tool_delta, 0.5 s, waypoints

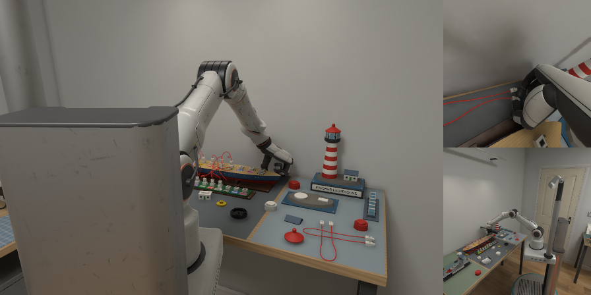R 223 536 1273, -7 99 9, 96 4 28, 1, tips 25 50 154, 26 83 156, 9 63 93, -14 59 83, -31 58 75. Base. Camera 534, -1 29 96, 100 2 0

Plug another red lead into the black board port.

R503500501500500500504t500497500i500503500m500501499r500500500l500500500 B500500500
